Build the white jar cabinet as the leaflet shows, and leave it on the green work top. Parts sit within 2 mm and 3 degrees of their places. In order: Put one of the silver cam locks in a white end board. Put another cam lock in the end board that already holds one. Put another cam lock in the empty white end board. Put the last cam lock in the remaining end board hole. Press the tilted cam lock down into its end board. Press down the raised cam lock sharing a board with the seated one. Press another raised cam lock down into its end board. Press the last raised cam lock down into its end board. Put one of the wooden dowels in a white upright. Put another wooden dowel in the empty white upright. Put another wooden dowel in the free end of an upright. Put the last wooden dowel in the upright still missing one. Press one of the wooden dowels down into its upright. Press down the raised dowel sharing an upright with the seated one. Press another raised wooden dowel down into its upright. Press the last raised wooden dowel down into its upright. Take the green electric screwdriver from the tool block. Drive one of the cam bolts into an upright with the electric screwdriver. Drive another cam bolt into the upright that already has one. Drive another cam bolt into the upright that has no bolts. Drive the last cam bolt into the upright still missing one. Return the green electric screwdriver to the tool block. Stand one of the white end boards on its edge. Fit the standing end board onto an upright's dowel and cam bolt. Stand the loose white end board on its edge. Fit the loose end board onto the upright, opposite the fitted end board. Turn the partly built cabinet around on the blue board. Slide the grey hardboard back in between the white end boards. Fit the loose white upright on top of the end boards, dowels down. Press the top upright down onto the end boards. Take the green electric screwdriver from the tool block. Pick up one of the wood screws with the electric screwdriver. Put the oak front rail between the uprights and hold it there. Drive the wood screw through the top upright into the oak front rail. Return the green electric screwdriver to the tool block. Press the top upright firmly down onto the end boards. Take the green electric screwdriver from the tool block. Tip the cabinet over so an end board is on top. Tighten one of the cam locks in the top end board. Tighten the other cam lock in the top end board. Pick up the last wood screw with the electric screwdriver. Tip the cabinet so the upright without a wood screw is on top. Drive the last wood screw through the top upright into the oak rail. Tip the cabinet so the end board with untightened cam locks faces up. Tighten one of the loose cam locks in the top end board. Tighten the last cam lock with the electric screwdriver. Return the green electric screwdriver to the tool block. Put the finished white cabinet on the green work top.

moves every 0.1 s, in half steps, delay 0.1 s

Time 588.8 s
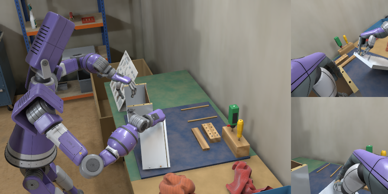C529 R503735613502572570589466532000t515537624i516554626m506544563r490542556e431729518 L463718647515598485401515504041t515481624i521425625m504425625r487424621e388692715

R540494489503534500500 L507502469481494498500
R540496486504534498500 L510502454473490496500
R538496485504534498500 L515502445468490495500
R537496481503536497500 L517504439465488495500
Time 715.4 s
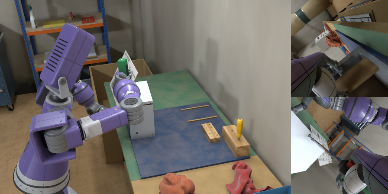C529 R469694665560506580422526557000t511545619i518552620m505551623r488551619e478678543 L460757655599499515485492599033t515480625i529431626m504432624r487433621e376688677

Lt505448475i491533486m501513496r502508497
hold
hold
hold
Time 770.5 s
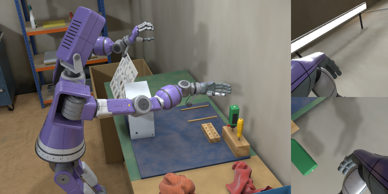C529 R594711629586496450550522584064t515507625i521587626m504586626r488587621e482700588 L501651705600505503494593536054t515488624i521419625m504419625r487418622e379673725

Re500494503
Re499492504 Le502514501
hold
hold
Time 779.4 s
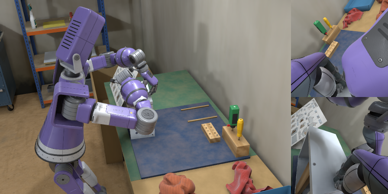C529 R477723643503600505552495585000t514542623i521551625m504549625r488551622e491698553 L491723658476597508408475529000t513456620i522453624m503451625r487449622e433691715

R502536501t509545468i497471482m501486491 L492536506t500502501
R503502503500500500500t510543469i497473483m502487492 L502502504500500500500t500501500i502493503
Lt500501500i502491504m499496502
Rt510539471i497474484 Lt500505501i502489504m499494502r500498500
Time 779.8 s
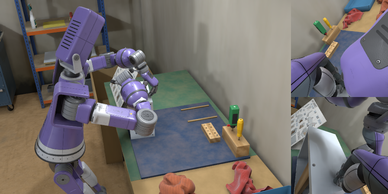C529 R477723644502600506552494585000t513549621i521548624m504549624r488551622e490699553 L491723657476597508408475529000t512458621i522454624m504451624r487449622e433692715

Rt509535475i497477486m502488493 L500504503t500507501i502488503m500493501r500496500
Rt508533478i497478488m502489494 Li502487503
Rt508532478i497478488 Lt501503501i501489502m500495501
Rt507528483i497481490m502490495 Lt501500501i500489501m500496501
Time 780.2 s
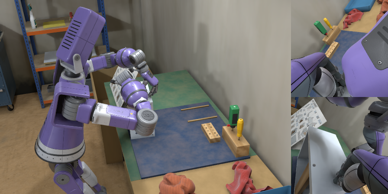C529 R477723644503600506552494585000t513549621i521547624m503549624r488551622e490700553 L492723658477597508408476529001t512464622i522450625m503446625r487446622e433692715

Rt505517491i499489495m502494498 Lt501499501m501497501
Rt504512494i500492497m502496499 Lt501498501i499491501
Rt502506497i499497499m502498500 Li499493502
R500502500t500500499i497500500 Li498494502m500498501
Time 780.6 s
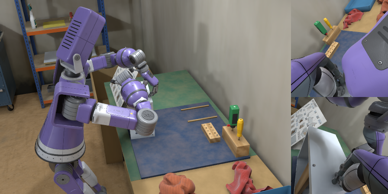C529 R477723644503600506552494585000t515553619i525544624m503548624r488550622e490699553 L492723658477597508407476529004t513464623i522445624m504445625r487445622e433692715

Rt499495501i498502501m500500501
Rt498492502i500503501m500501501 Lt501499500
Rt498493502 Lt501499501
Rt498493501 Lt501499501i499495502
Ri501503501 Lt501499501m500499501
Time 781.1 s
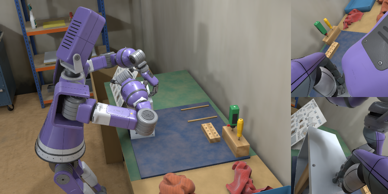C529 R477723644503600506552494585000t514550620i523548625m503549625r488550622e490699553 L492723657477597508407476529002t514462624i520445624m504445625r487445622e433692715

R500494503t497493501 L499500504t501497501i501499502m500503501r500504500
R498476509500498500500t497493501i502504501m499502501 L498480509500502500500t501495500i502502501m500504500
R495464527501494498500t496493501 L497468526500508500500t500495500i501504501m500505500
R485476561504486498500t496493501 L491476555498520499500t500495498i500503499m500502499
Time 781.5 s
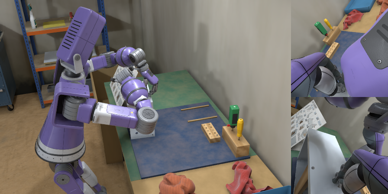C529 R477720645503600506551493586000t514549618i524547625m503548624r488550622e491698554 L492720659477597508408476531000t515459625i521445626m504448626r487448622e433691716

R478490591507478498500t496493501i503505502 L484492581495530496500t502481492i499511495m500505497
R475500607507474498500i503506502e490498575 L483500595494534495500t503474488i499516492m500508496
R476502610510474498500e484496575 L483502598497536495500t504469484i499519490m500509495
R475502607511474496500e482496574 L483502595497536495500t504475488i498516493m501507497
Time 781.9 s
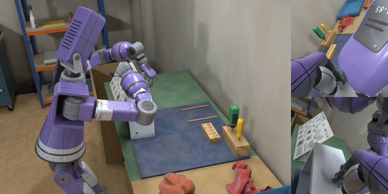C529 R473718664503599510537489592000t514548618i525548625m503548624r488550622e490696568 L489718676482598509416480550000t514454623i522447626m504450624r487449622e421688721

R477502606511474496500e485476571 L483502595497536495500t502486493i499510495m501504498
R477502608510474498500m500502501e489448569 L481500597497536495500t502495498i502506498m501502500
R477504599510476498500e485438561 L485504587497534495500t501502499i505503499m499500500
R484514572507482498500e486456545 L489516566497526497500
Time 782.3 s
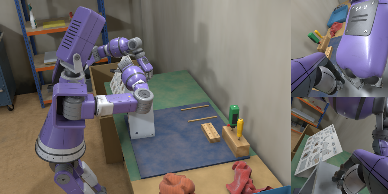C529 R468718687503599517519483597000t514546618i526551626m503548624r488550622e487690583 L485718695489599511430485570000t514453623i522446626m504450625r487449622e408686725

R491516545507490498500i500501500m500502501e490474528 L494518542500516497500
R499514520503496500500t495496502 L496514517
L499504504500502500500t500499500m501500500
hold
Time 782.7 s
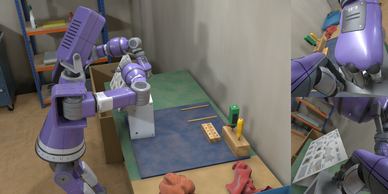C529 R466721695502598520512480597000t514546618i525549625m503548624r488550622e485684590 L484721703491599511438486577000t514456622i522446626m503450625r487449622e405685726

hold
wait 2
R500502500m500501500 L500500497
hold
hold
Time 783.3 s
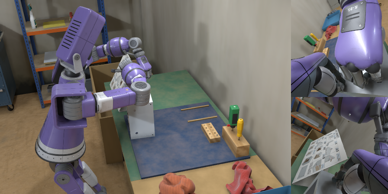C529 R466721695502598520512480597000t514546619i525549625m503548625r488550622e485684590 L484721703491599510438486577000t515456623i522446626m504450625r487449622e405685726

Lt500498500m500501500
Ri500502500 L500502500
hold
R500508500 L500506500
R500516500 L500512500
R500520500 L500518500i499503499
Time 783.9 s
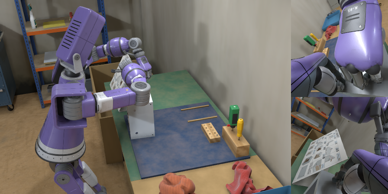C529 R466721695502598520512480597000t514546619i525549625m503548624r488550622e485684590 L484721703491599510438486577000t515455623i522446626m504450625r487449622e405685726

R500520500 L500520500
R501524498 L499526502
R503530500 L499532504t500498499
R503536500 L499536504i500499501
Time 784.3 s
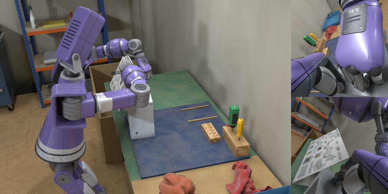C529 R466723695503598521512479597000t513546619i525549625m503549624r488550622e484686590 L484723702492599510438487577000t514457624i521449625m504451625r487449622e404686726

R501540498 L498540506i501498501
R501542498 L496542507t502481492i500505498m500503498
R503502505499500502500m500500502 L503504505499500502500t505463479i499515492m501508495
Lt509451465i498523485m501512492
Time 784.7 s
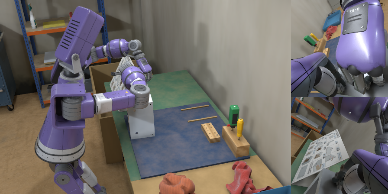C529 R466724695503597523512477597000t513546619i524549625m503550623r488550622e484687590 L485724702493599510437488577000t514459624i521452624m504452624r487449622e404686725

R503504505 Lt509454467
R500504500498500499500t496497500 L499504502501500498500t510457469i499525485
Ri501502501m500503502
R502498501t497496500m499503502r500501500 L500498503t509461471i498524486m501514492
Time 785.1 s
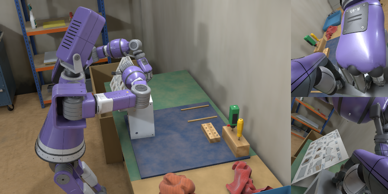C529 R466724696503597522512477597000t513545619i524549625m503548624r488550622e485687590 L485723702492599509437488577000t513451621i521451624m505450625r487449622e405686726

R502478501t496493501i502506502m499506502r500504500e500476500 L500476503t506476485i499514493m500506496r500497500
R502452501t496489502i501509502m499509502r500507500e503446500 L502450501t502498497i500501499m499499499
R503428497501500498500t499485502i500515502m500515500r500509499e504420498 L502428501498496499500t501518502i502488502m499489501r500490500
R508420491500500497500t502483502i499518502m500517500r500512500e504414493 L505418504495494496500t502524502i503483502m498486501r500487500
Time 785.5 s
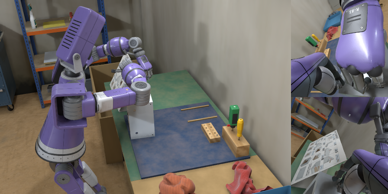C529 R466720696503598522512478597000t510540619i526552626m503552626r488553622e485681590 L485720703493599509437488577000t512451621i519449624m503449625r487447622e405685726

R517406483499498492500t503482502i499521500m501517499r500515500e503402481 L509402508494490495500t501528502i502479502m498481502r500484500
R529412472499498486500t502482502i499522500m501518500r500517501e504414470 L512394507492488494500t500520501i501483501m501484501
R551440452499498476500t502484501i499518498m501517500r500520500 L512392507492486494500t500510500m500490500r500490500
R568468434499496467500t501490501i498512498r500515500 L514390509492484491500t501504501i499497500m502495500
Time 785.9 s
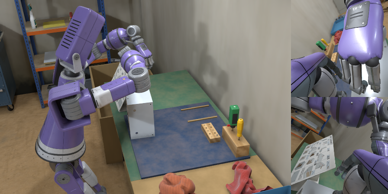C529 R470700693509597522510477597041t512518622i524573628m503574625r488571622e485663586 L487699704496600505432494573034t513478623i523428627m502429626r487431622e409681725

R576488425498496465500t501495501e523494426 L517398514493480486500i499500499
R577498424498496465500t501499501 L520416517491476482500t501500501m501500500
R580504423497496463500i499501499 L521444518492472478500
R579504425497496463500 L523474519494472476500
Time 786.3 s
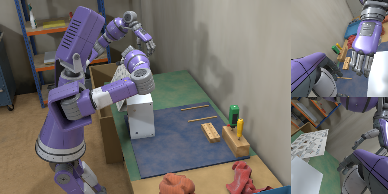C529 R486696678532592522501476597063t513507624i522585626m504586626r488585622e490660571 L491677706505600499422505563042t514482624i522425626m503425626r487425622e414676724

R580504423498496462500t501501500i499500499 L523494519494472476500t501499500i499501499m501501499
R577504424498496462500m500499500e503500422 L523500519495472475500
R579504425497498463500e499500421 L524504518495470475500
R579504425497498463500e496506421 L524502518495470475500t500499500
